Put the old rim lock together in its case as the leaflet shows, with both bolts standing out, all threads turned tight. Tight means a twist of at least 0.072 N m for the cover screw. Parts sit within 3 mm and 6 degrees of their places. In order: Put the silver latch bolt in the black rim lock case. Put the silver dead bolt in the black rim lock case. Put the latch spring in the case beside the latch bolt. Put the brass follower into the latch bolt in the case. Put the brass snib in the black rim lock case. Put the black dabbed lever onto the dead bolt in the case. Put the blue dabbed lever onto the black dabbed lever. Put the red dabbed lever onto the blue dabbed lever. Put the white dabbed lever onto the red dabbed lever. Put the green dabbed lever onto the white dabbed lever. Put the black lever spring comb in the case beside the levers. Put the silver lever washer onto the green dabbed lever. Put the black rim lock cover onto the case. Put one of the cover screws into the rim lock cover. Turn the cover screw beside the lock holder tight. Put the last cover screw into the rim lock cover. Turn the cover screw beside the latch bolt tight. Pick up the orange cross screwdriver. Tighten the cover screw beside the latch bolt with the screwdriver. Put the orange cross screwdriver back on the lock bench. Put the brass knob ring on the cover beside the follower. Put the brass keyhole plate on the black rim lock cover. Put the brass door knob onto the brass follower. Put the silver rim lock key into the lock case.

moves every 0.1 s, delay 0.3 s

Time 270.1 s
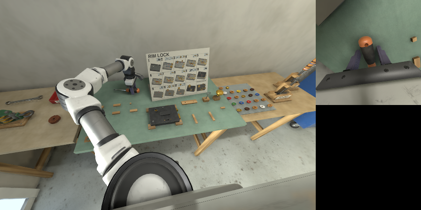C550 R452631396500600500490500401048e433556309 E490550

R510457486500501500510
R522464472500502500500
R533476460500503500500e486483476
R539488452499503500500e481498476
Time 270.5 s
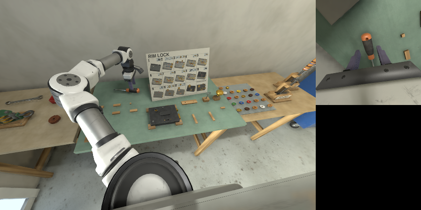C550 R453618394500600500490500401048e432548306 E490550

R540493451499503500500e482502478
R540496450499503500500e485504482
R541497450500504500500e487507485
R541497450e490505488
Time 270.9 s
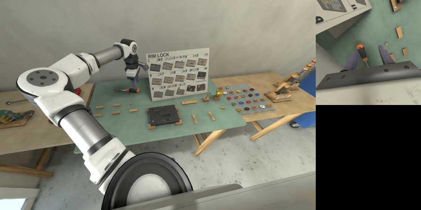C550 R468609376500600500486500401058e426544297 E490550

R540498452499503499500e495497491
R536498456499503499500e499493494
R531499462499503500500e498503499
R523499472e497513503
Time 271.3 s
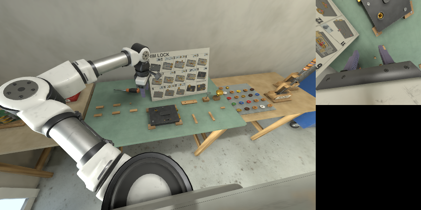C550 R482607359500600500482500402058e423544291 E490550

R516499481e498512504
R509500490500501499500
hold
hold
